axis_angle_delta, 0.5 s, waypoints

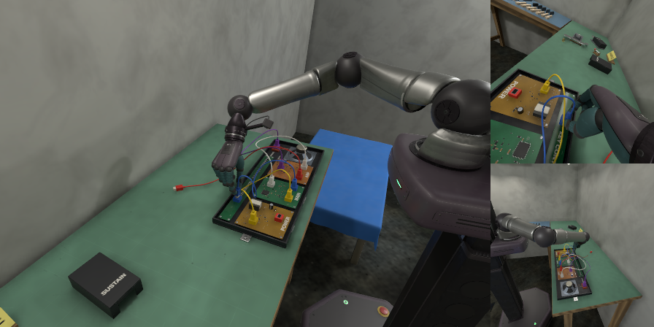R 534 -3 56, -23 9 -97, 28 96 2, 4, tips 15 34 124, 16 60 126, 7 45 65, -10 42 58, -21 41 52. Base. Camera 362 635 557, 19 -82 -53, -97 -25 4

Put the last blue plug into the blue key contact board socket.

position: 0.0 -0.1 -0.4; rotation: -0.74 -0.31 0.60 0.1; gripper: 0.0; thumb: 0.1 0.8 -0.2; index: 0.1 -0.8 -0.2; middle: 0.0 0.0 -0.1; ring: 0.0 0.1 -0.1; little: 0.0 0.0 0.0
base: 0.0 0.0 0.0
